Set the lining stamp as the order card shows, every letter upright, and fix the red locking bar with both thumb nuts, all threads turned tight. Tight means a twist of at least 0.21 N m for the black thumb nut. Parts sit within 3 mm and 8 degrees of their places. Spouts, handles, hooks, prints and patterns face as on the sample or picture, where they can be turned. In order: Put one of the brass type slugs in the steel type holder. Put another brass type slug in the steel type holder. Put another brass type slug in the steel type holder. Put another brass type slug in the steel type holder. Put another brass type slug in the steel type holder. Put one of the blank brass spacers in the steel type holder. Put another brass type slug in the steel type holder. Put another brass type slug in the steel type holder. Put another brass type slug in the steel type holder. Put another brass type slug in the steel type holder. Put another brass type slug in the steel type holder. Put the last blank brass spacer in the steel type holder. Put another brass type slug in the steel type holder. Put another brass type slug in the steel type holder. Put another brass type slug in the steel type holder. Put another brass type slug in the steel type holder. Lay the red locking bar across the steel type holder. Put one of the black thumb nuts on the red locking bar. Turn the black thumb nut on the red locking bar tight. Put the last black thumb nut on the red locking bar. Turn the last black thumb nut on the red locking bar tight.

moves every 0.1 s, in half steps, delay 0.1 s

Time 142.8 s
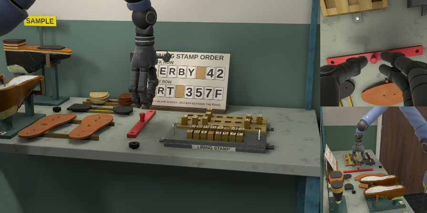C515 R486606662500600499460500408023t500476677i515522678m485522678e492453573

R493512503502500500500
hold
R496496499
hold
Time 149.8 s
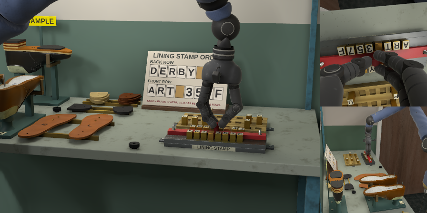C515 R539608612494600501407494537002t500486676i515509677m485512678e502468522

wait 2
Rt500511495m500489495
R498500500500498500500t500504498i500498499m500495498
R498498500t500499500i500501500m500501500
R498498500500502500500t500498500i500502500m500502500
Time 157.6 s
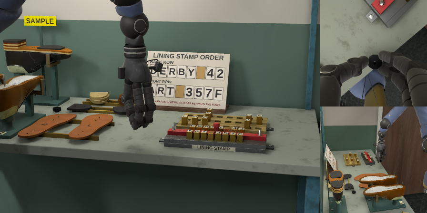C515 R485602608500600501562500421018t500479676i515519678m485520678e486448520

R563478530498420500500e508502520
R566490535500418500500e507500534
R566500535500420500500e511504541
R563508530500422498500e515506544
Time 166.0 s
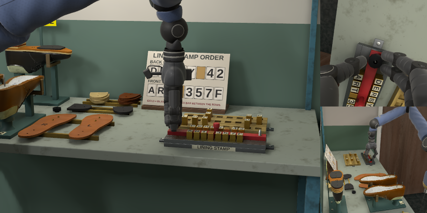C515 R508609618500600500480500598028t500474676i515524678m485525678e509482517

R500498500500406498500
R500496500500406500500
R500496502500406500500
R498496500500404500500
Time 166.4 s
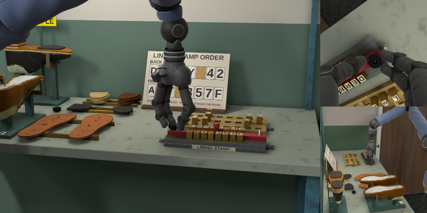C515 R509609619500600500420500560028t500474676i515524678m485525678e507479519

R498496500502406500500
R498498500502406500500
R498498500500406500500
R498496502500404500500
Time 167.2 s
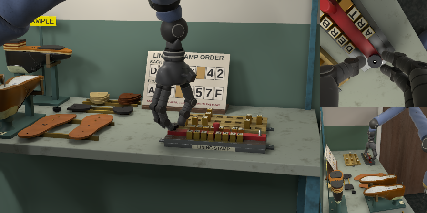C515 R509609619500600500431500428028t500474676i515524678m485525678e504470523

R496496499500404500500
R496498499500406500500
R494496499502406500500
R495496497502406500500
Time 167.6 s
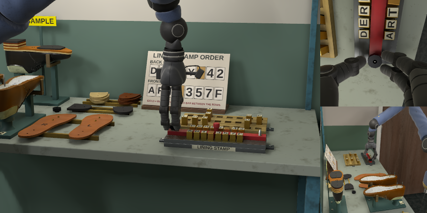C515 R508609620500600500497500400028t500474676i515524678m485525678e501465526

R497496497500406500500
R496496499500406500500
R496496499502404500500
R497496495502406500500
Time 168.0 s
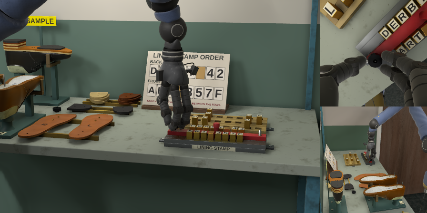C515 R508609620500600500564500423029t500474676i515524678m485525678e498460529

R497498495500406498500
R497498497500404498500
R499498496500406500500e485478519
R499500496500408500500t500502500i500498500m500497500
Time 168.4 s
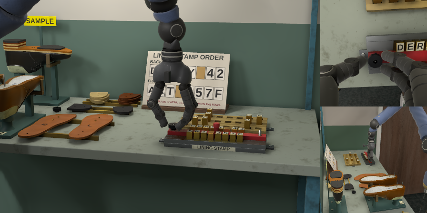C515 R507610619500600500599500485029t500474676i515524678m485525678e494454533

R499498496502436500500t500504500i500496500m500495500
R497498497500470500500t500504500i500496500m500495500
R497498497500490500500t500504500i500496500m500495500
Rt500504500i500501500m500499500
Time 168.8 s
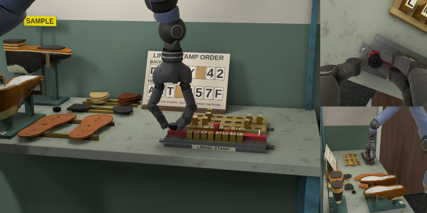C515 R507610619500600500599500516022t500477676i515522678m485521678e493452534

Rt500501499i500499499m500498499
Rt500505498i500495498m500494498
R498498500500504500500t500509496i500491497m500490496
R498496500500534500500t500510496i500490497
R498496502500570500500
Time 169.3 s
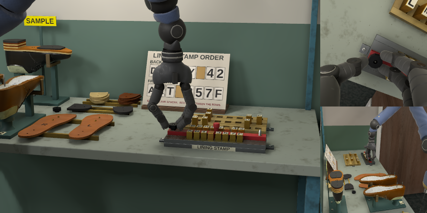C515 R507610619500600500599500512019t500479676i515521677m485520678e493453534

R498496502500590500500t500510497
R498496502500596500500
R498496502500594500500m500492498
R500496500500594500500
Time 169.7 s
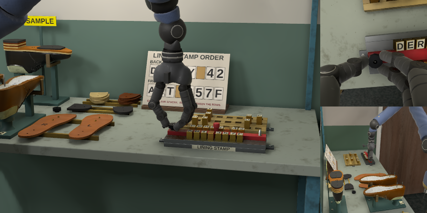C515 R507610619500600500585500447018t500479676i515521677m485520677e497459530

R500496500500596500500
R500496500500596500500
R500496500500594500500
R500496498500594498500e514522493
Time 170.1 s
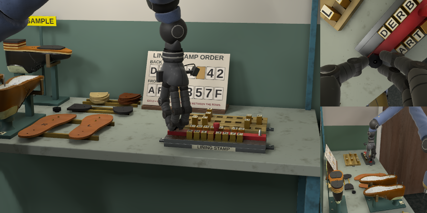C515 R508610620499600500527500404018t500479676i515520677m485519678e501464526

R500496498500596500500
R500496498500596500500
R500498498498594500500
R501498496498596500500
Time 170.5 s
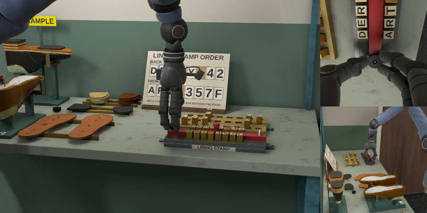C515 R508610620500600500457500410018t500479676i515520677m485519678e503469524

R501496496500594500500
R499496496500594500500
R499498496500594500500
R499496496498596500500
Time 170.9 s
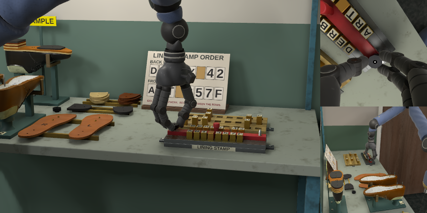C515 R509610619500600501408500461018t500479676i515520677m485519678e505474521

R497496495498596500500
R497498493500594500500
R497496493500594500500
R497496495500596500500
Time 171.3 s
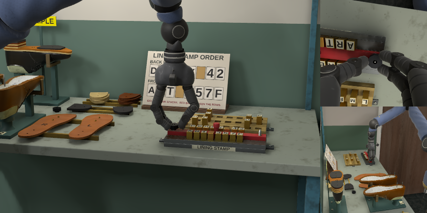C515 R509610619500600500405500533018t500479676i515520677m485519678e507479519

R495498495500594500500
R495496495500594502500
R495496495500596502500e506516499
R495498497498594500500
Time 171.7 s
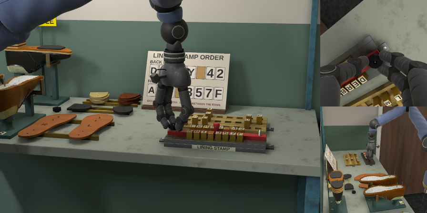C515 R509610618500600500451499587018t500479676i515520677m485519678e509482517

R495496497498594500500
R495496497500594500500
R494498499500596500500
R494496499500596500500
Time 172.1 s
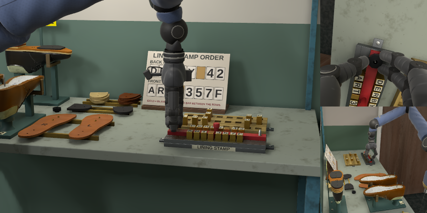C515 R508610618500600500522500598018t500479676i515520677m485520678e510486516

R494496499500594500500
R494498501500594500500
R496496501500576500500
R496496499500548500500i500493498
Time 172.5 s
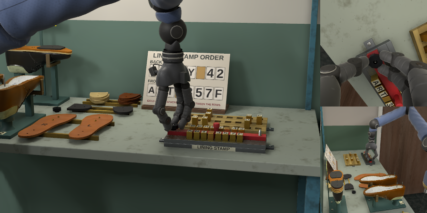C515 R508610618500600500580500560018t500479676i515520677m485520678e511489515

R496496499500526500500t500504498i500497499m500496499
R498496500500512500500t500499500i500501500m500501500
Rt500498500i500501500m500502500
Rt500497500i500503500m500503500
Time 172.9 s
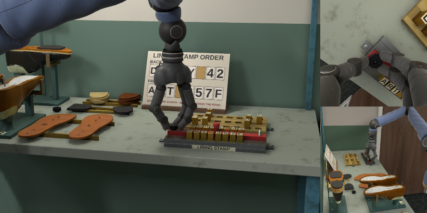C515 R508610619500600500590500545020t500478676i515521678m485520678e512490515

Ri500503500m500503500
Rt500498500
Ri500501500m500502500
R498496498500488500500t500499500m500502500
R498492498502470500500t500499500
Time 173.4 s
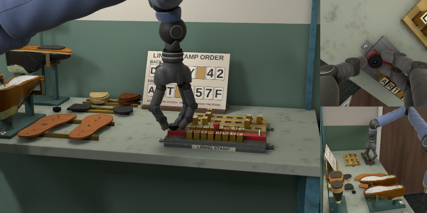C515 R508610619500600500588500548027t500475676i515524678m485524678e512490515

R498490498502446500500t500499500
R498492498500424500500
R498496498500410500500t500499500
R500498498500406500500
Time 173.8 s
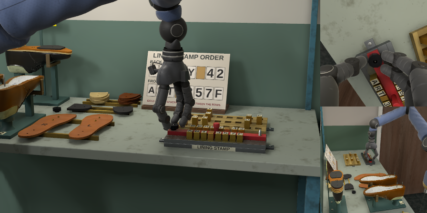C515 R508609618500600500551500586028t500474676i515524678m485525678e510487515

R500498498500406500500i500501500
R500498498500408498500
R500496498502408498500
R500496498502406500500
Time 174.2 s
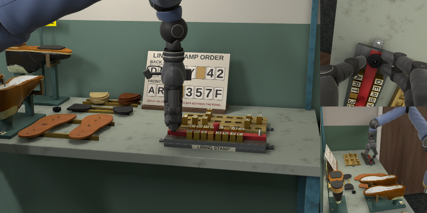C515 R508609618500600500482500598029t500474676i515525678m485525678e509483516

R500496498500406500500
R500498500500406500500
R500496502500408500500
R500496502500408498500
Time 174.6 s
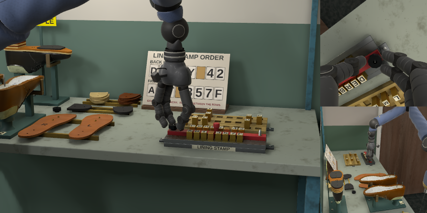C515 R509609619499600500422500562029t500474676i515525678m485525678e508479518

R498496500502406498500
R498496500502406500500
R498496500500408500500
R498498502500408500500
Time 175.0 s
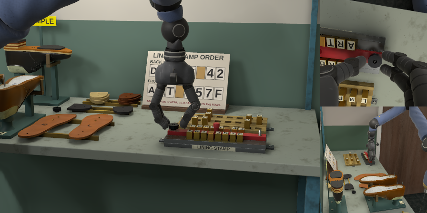C515 R509609619500600500400500496029t500474676i515525678m485525678e506475520

R498498502500404498500
R496496501502404498500
R496496501502404500500
R496496499500404500500
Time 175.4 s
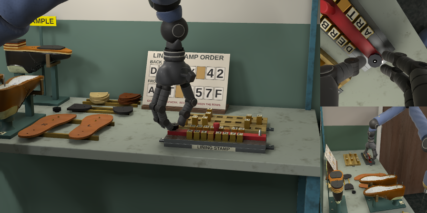C515 R509609620500600500429500430029t500474676i515525678m485525678e504471523

R496496499500402500500
R494496499500402500500
R494496499502404500500
R497496497502404498500
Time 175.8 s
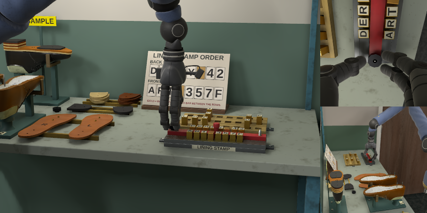C515 R508609620499600500495500400029t500474676i515525678m485525678e501466526

R497496497502402498500
R497496497500402500500
R497498497500402500500
R497496497502404500500e484476517
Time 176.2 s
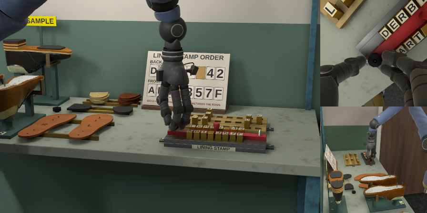C515 R508609619500600500565500424029t500474676i515525678m485525678e498460529

R497496497502404500500
R497496495500404500500
R497498495500406500500
R499502496502412500500t500503500i500496500m500495500
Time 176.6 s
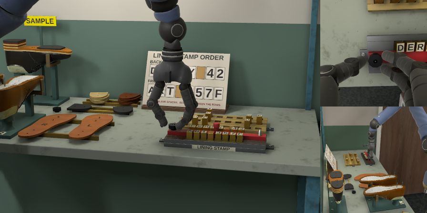C515 R507609619500600500599500487029t500474676i515525678m485525678e494454533

R498500498502442500500t500504500
R497498497500476498500t500504500i500496500m500495500
R497496497500494498500t500504500i500501500m500494500
Rt500504500i500501500m500499499
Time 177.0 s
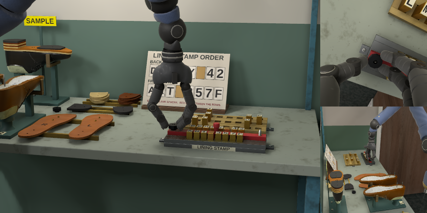C515 R507610619500600500599500514022t500478676i515523678m485521679e493452534

Rt500504500
Rt500502499i500496499m500496498
R498496500500508500500t500505498i500492498m500492498
R498498500500540500500t500506497m500491498
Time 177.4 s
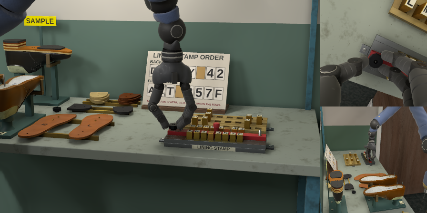C515 R507610619500600500599500512020t500479676i515523678m485521678e493453534

R498498502500576500500
R498496502500592500500t500508497i500493498m500492498
R498496502500596500500t500509497i500492498m500491497
R498496500500596500500t500510496i500491497m500490497
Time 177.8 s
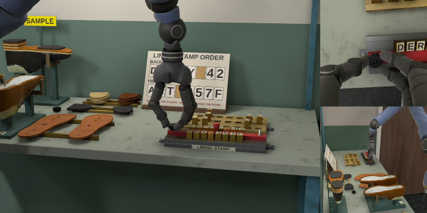C515 R507610619500600500586500449018t500480676i515521678m485519678e497458530

R500496500500594500500
R500496500500594500500
R500496500500594500500
R500496500500594500500
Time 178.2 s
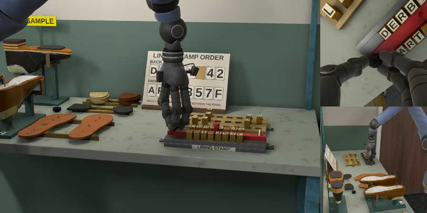C515 R508610620500600500531500405018t500480676i515521678m485519678e500463527

R500496500500594500500
R500496500500596500500
R500496498500596500500
R500496498500596500500
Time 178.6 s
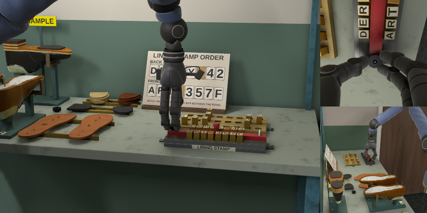C515 R508610620500600501460500409018t500480676i515521678m485519678e503469524

R498496498500594500500e512522494
R499496496500594500500
R499496496500594500500
R499498496498596502500
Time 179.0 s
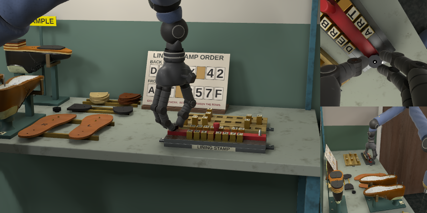C515 R509610619500600501409500458018t500479676i515520678m485518678e505473521

R499496496498596502500
R499496496500596500500
R497496495500594500500
R497496495500594500500
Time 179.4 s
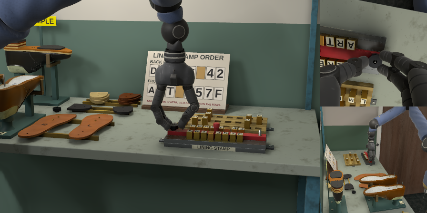C515 R509610619500600501404500530018t500479676i515520677m485519678e507478519

R497498495500594500500
R495496495500596502500
R495496497500596502500
R495496497498596500500
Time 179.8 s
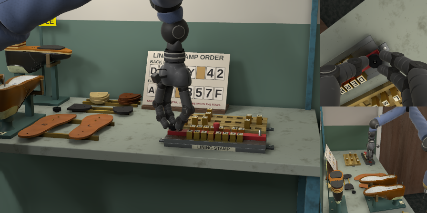C515 R509610618500600501448499586017t500479676i515520677m485519678e508482516

R495496497498596500500
R495498497500594500500
R495496497500594500500
R494496499500594502500
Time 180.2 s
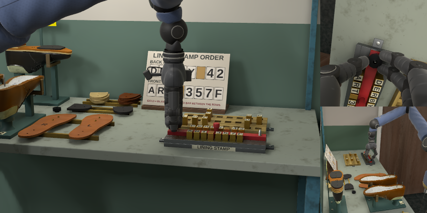C515 R508610618500600500518500598017t500480676i515520678m485519678e510486516

R494498499500596502500
R494496499500596500500
R496496501500592500500t500509497i500494498m500492497
R496496499500564500500t500504499i500498499m500497499
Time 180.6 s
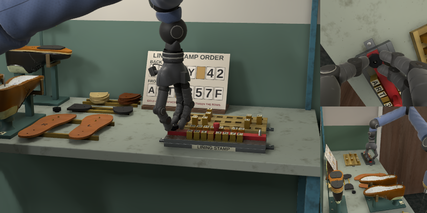C515 R508610618500600500579500562017t500480676i515520677m485519678e511490515

R496496499500528500500t500499500i500501500m500501500
Rt500498500i500502500m500502500
Rt500497500i500503500m500503500
Rt500497500
Rt500498500i500502500m500502500
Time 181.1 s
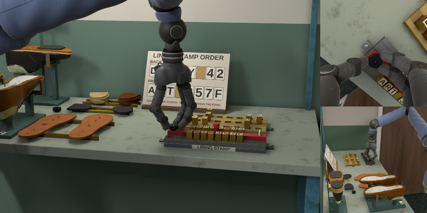C515 R508610619500600500586500551025t500476676i515524678m485522679e512490515

hold
R498496498500486500500i500499500m500501500
R500494498500466500500t500499500i500499500m500502500
R500492498500440500500i500500501
R500494498500418500500t500498500i500501500
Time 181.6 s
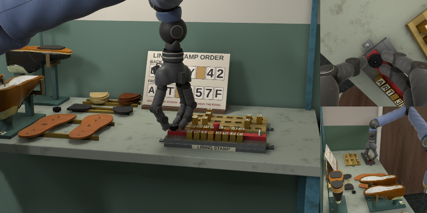C515 R508610619500600500575500566026t500475676i515524678m485524679e511489515

R500496498500408500500i500501500
R500498498500406500500
R500498498500404500500
R500496498500404500500
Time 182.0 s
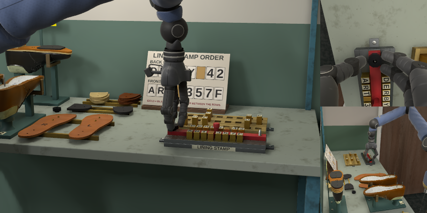C515 R508609618499600500514500599029t500474676i515525678m485525679e510485516

R500496498502404500500
R500496500502404500500
R498496500500406500500
R498498502500406500500
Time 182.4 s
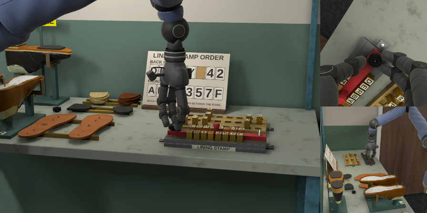C515 R509609618499600500444500583029t500474676i515525678m485525679e508481518

R500498502502404500500
R500496500502404500500
R498496500502406498500
R498496502502406498500
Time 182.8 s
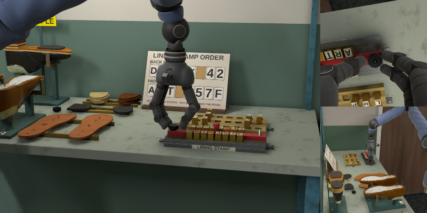C515 R509609619499600500403499525029t500474676i515525678m485525679e507477519

R498496500500406500500e491478514
R498496502500406500500
R498496502500404500500
R496496501502404500500
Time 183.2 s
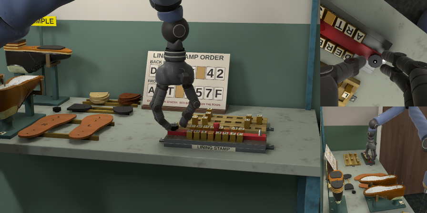C515 R509609620500600499411499454029t500474676i515525678m485525679e505472523

R496498499502404500500
R496496499502406500500
R496496499500406500500
R494496499502406498500
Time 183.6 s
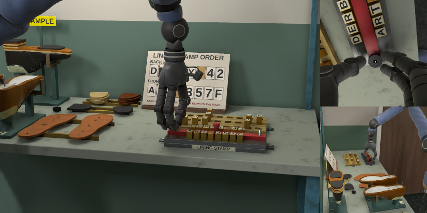C515 R509609620499600499464499407029t500474676i515525678m485525679e502467525

R494498499502404500500
R497496497500404500500
R497496497500406500500
R497496497502406500500
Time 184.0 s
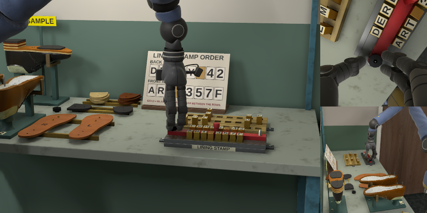C515 R508609620500600499536499407029t500474676i515525678m485525679e499462528

R497496497502406500500
R497496495502404500500
R497498495500404500500
R498498498500406500500
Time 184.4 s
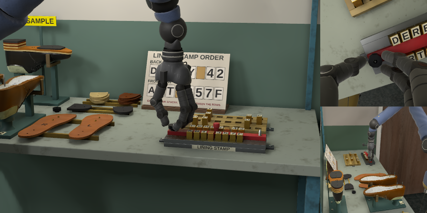C515 R508609619499600500589500454029t500474676i515525678m485525679e496457531

R498500498502406500500i500499500m500498499
R497500497502428500500t500504500i500495500m500494499
R497498495500464500500
R499496496500488500500i500495500m500499500
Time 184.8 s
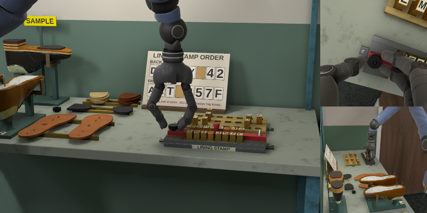C515 R507610619500600500599501512025t500475676i515523678m485523678e494454534

Rt500504501i500495500m500501500
Rt500502499i500498499m500498499
Rt500506498i500495498m500494498
Rt500504498i500496498
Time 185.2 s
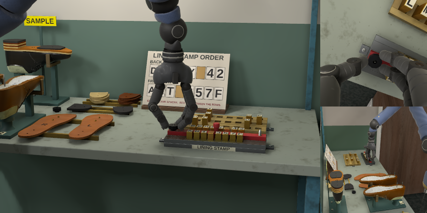C515 R508610619499600500599501514021t500478676i515521678m485522678e494454534

R498498500500526500500m500495499
R498496502500564500500t500505498i500495498
R498496502500588500500t500507497i500494498m500494498
R498496500500594498500t500507497m500493498e519524490
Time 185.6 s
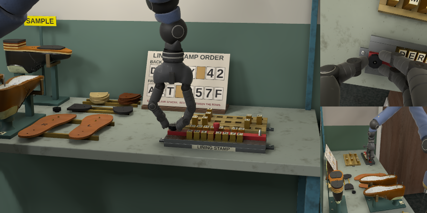C515 R508610619499600500596501473018t500479675i515518677m485521678e496457531

R498496500500594500500t500506498i500497499m500494498
R498496500500596500500t500507498i500496499m500493498
R497496495500476500500m500490497
Rt500507498m500487496
